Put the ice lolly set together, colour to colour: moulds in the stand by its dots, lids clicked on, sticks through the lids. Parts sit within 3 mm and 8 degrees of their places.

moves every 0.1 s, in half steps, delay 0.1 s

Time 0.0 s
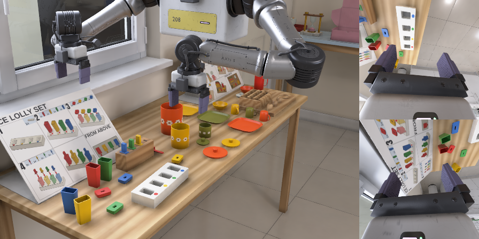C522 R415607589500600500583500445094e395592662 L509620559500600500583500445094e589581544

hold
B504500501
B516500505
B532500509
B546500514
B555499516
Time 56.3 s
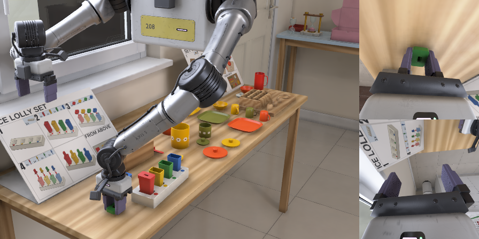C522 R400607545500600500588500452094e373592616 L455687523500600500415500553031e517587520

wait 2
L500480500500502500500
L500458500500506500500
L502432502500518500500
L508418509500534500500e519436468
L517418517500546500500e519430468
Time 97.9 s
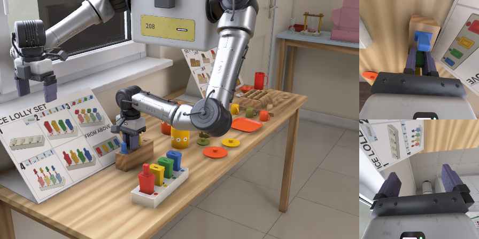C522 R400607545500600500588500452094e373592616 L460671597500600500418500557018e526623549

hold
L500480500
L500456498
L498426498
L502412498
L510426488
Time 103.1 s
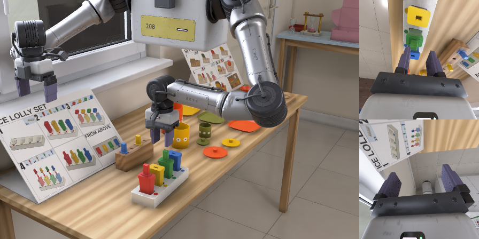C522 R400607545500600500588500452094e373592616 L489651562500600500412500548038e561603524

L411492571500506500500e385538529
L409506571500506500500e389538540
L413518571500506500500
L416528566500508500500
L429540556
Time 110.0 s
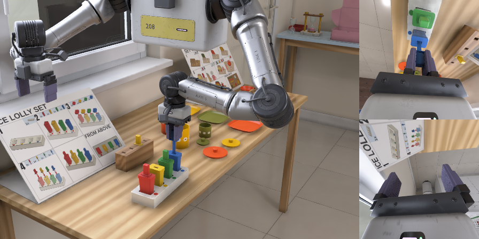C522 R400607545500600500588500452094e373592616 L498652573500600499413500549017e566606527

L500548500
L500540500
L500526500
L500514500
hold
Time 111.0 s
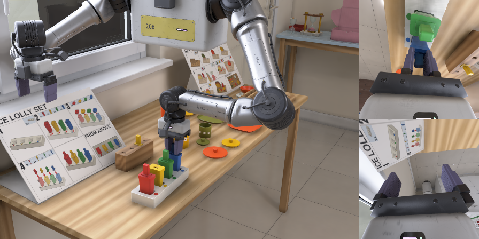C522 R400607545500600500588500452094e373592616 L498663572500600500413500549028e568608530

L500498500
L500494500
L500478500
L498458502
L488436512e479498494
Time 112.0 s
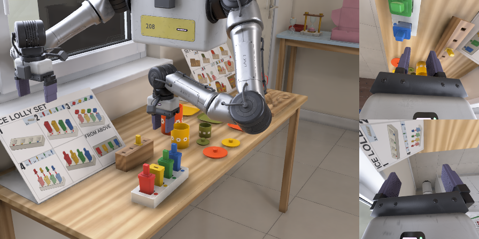C522 R400607545500600500588500452094e373592616 L487647584500600500414500551038e552611530

L423520581500506500500e380516536
L426528574500506500500
L438538564502504500500
L454546551
L473544529
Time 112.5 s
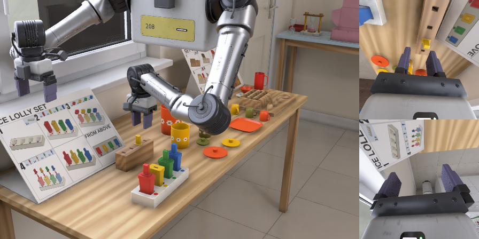C522 R399607545500600500588500452094e373592616 L469654603500600500417500555038e524618542

L488536512500502502500
L496524503
L500516500
hold
hold
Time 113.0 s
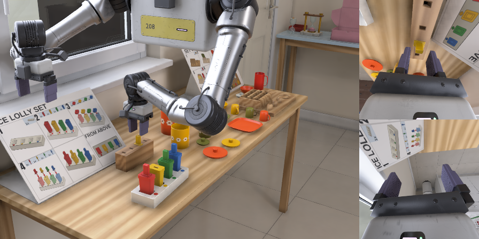C522 R400607545500600500588500452094e373592616 L466661606500600500417500556038e522620546

hold
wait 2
L500510498500502498491
L498524498
L498538500
L500544500
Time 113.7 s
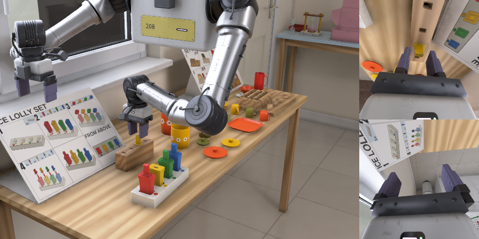C522 R400607545500600500588500452094e373592616 L466664605500600500417500556038e522620546

L500536500
L500520500
hold
L500502500
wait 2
L500500500500500500471
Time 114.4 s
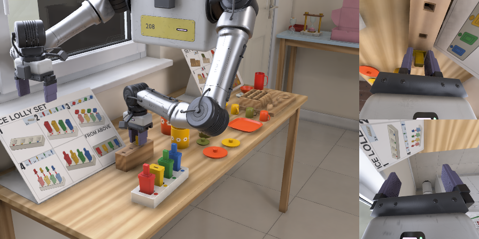C522 R400607545500600500588500452094e373592616 L466671606500600500418500557029e523622548

hold
hold
hold
hold
hold
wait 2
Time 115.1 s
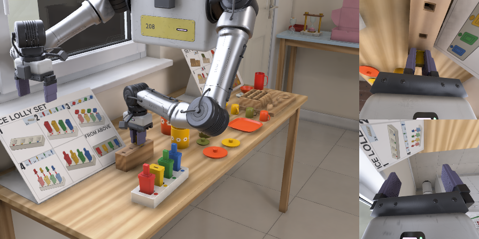C522 R400607545500600500588500452094e373592616 L466671606500600500418500557018e523622548

L500480498
L500456498
L500428498
L500412498
L505426485
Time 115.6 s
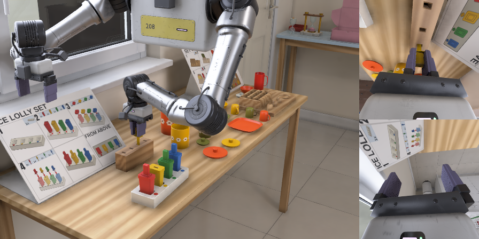C522 R400607545500600500588500452094e373592616 L466660605500600500417500557017e522620546

L512454465
L523474435500498500500
L531478411500496500500e563472444
L534480398500496500500
L534484396500494500500
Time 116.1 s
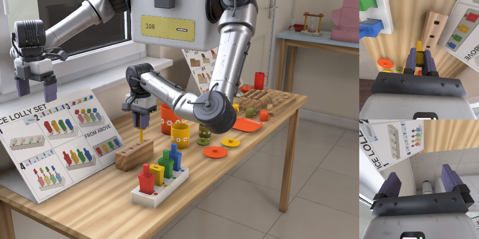C522 R400607545500600500588500452094e373592616 L471649591500600500417500555017e528614536

L534486396500494500500
L534486396500494500500
L534488398500494500500
L533490401500494500500
L531492411
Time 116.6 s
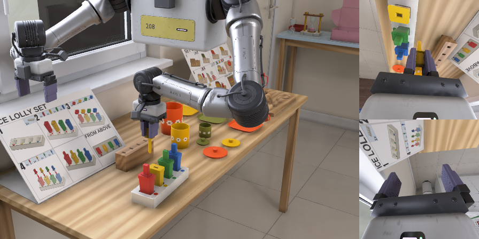C522 R400607545500600500588500452094e373592616 L480646564500600500414499551017e548602523

L525494426
L517500448
L510504466500498500500
L505506483
L503508493
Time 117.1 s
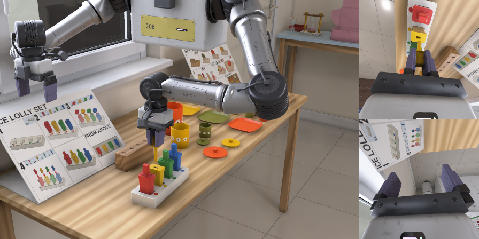C522 R400607545500600500588500452094e373592616 L485645549500600501413499549017e560594518

hold
hold
L500500500
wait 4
L500510500498500498500
L498520500
L498528500
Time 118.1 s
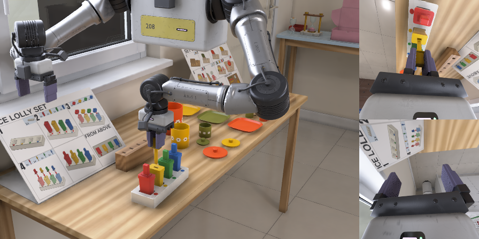C522 R400607545500600500588500452094e373592616 L485646548500600500413500549017e561595519

L500534500
L502544498
L500552498
L500550500
L500540500
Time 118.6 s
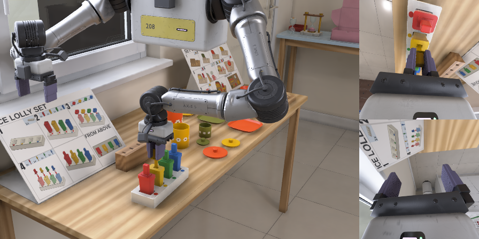C522 R400607545500600500588500452094e373592616 L485657548501600500413501549017e561598521

L500524500
L500514500
hold
hold
L500500498500500500540
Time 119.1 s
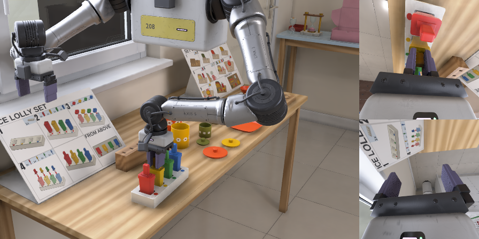C522 R400607545500600500588500452094e373592616 L485663548500600500413501549017e560601522

L500500498500500500540
L500500498500500500540
L500500500500500500540
L500498500500500500538
L500494500
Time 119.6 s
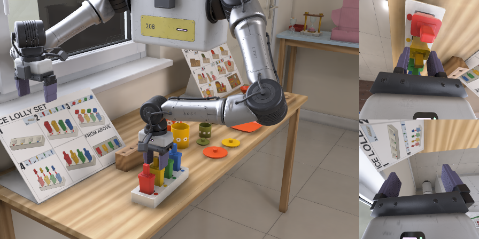C522 R400607545500600500588500452094e373592616 L485663548501600500413501549046e560601522

L500478500
L500456500
L507426505
L517404513
L538402528
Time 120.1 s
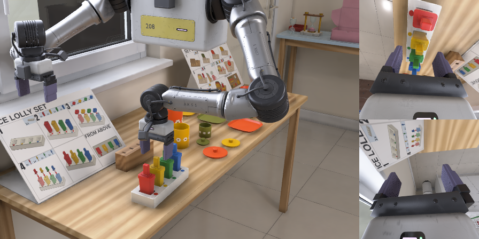C522 R399607545500600500588500452094e373592616 L485651548500600500413500549070e561597520

L552414541
L560432548500500500500
L557450547
L545468535
L533480525502500500500
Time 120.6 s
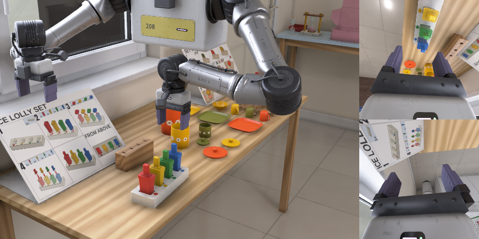C522 R400607545500600500588500452094e373592616 L497633558500600499413500549070e569591518

L519490515
L510496508
hold
hold
L500500500
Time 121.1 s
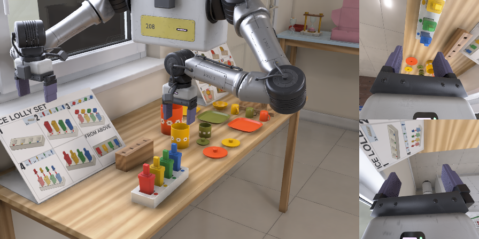C522 R400607545500600500588500452094e373592616 L502631562500600500413500549070e572590518

hold
hold
hold
hold
hold
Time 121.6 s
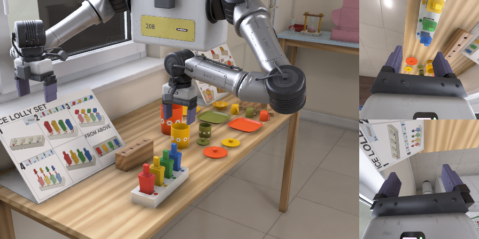C522 R400607545500600500588500452094e373592616 L502631562500600500413500549070e572590518

hold
hold
hold
hold
hold
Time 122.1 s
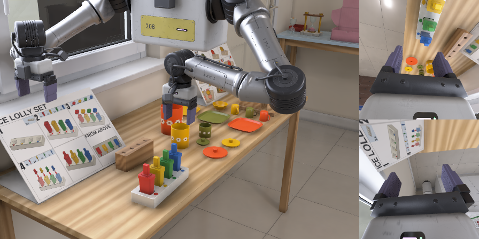C522 R400607545500600500588500452094e373592616 L502631562500600500413500549070e572590518

done
